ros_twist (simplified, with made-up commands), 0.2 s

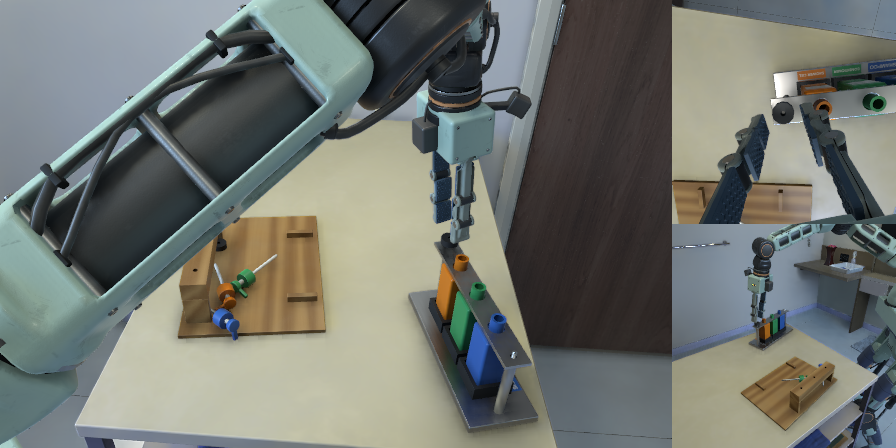R 674 77 166, 12 -4 -99, -41 -91 -1, 39. Base. Camera 84 -286 623, 58 58 -57, 72 -70 2

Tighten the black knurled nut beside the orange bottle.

twist: {linear: {x: 0.017, y: -0.003, z: 0.026}, angular: {x: 0.16, y: 0.43, z: -0.31}}
gripper: {position: 0.039}
cmd_vel: {linear: {x: 0.000, y: 0.000}, angular: {z: 0.00}}
